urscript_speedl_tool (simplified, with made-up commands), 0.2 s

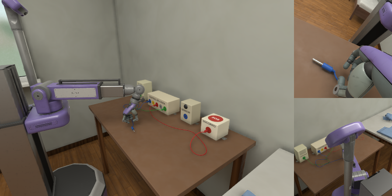R -130 523 958, 18 98 -10, -94 14 -32, 6, tips 17 30 104, 18 66 105, 7 36 87, -8 32 78, -18 32 70. Base. Camera 549, -2 34 94, 100 5 0

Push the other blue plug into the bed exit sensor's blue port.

speedl(in_tool([0.001, 0.001, 0.007, -0.01, -0.04, 0.03]), a=5)
rq_move(238)
set_thumb([0.000, 0.000, 0.000])
set_index([0.000, 0.000, 0.000])
set_middle([0.000, 0.000, 0.000])
set_ring([0.000, 0.000, 0.000])
set_little([0.000, 0.000, 0.000])
set_base([0.000, 0.000, 0.00])
